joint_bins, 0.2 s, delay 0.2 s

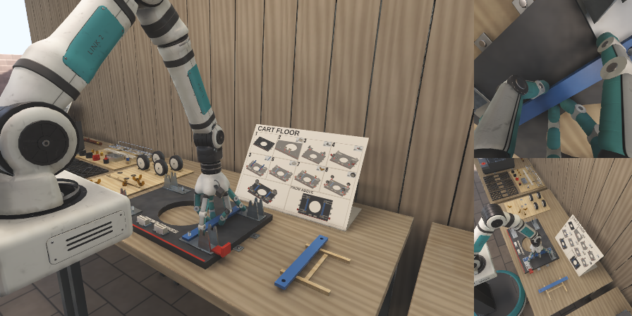R joints -2 34 120 -10 26 -79, 503 -2 36, 0 -8 -100, 0 100 -8, 24, tips 0 -23 147, 90 -29 145, 10 16 145, -10 16 145, -100 -32 140. Torso joints 693. Base. Camera -108 -543 464, 77 58 -28, 60 -80 1

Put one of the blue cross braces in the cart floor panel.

134 111 130 132 142 117 50 128 124 128 132 127 126 131 132 128 126 132 128 126 127 126 128 128 128 128
